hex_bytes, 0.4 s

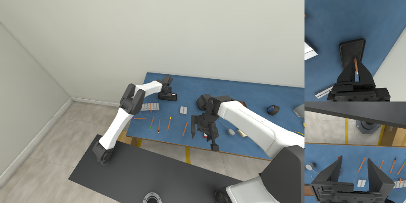R 261 559 190, 2 100 -5, -97 3 22, 75. L 91 661 612, 33 82 46, -1 -49 87, 7. Camera 701, 0 78 63, 100 0 0

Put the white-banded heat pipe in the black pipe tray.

8008008008008008000008177FE81B7FF80281BFFF
